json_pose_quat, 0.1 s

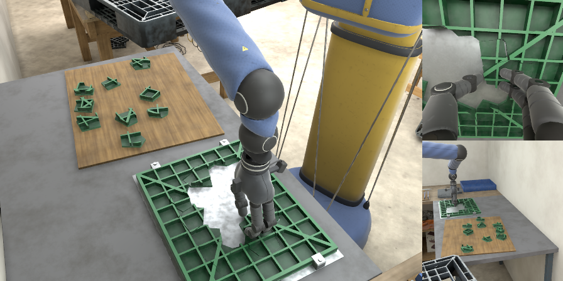R 750 121 31, 1 1 -100, 36 93 1, 33, tips 0 -30 176, 15 25 178, -15 25 178. Base. Camera 1216 430 754, -55 -52 -65, -68 73 0
{"arm": {"position": [0.750, 0.121, 0.031], "rotation": [0.004, 0.182, 0.983, 0.006], "gripper": 0.033, "thumb": [0.000, -0.030, 0.176], "index": [0.015, 0.025, 0.178], "middle": [-0.015, 0.025, 0.178]}, "base": [0.000, 0.000, 0.000]}

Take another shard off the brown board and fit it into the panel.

{"arm": {"position": [0.751, 0.121, 0.035], "gripper": 0.035, "thumb": [0.000, -0.031, 0.177], "index": [0.015, 0.028, 0.178], "middle": [-0.015, 0.028, 0.178]}}
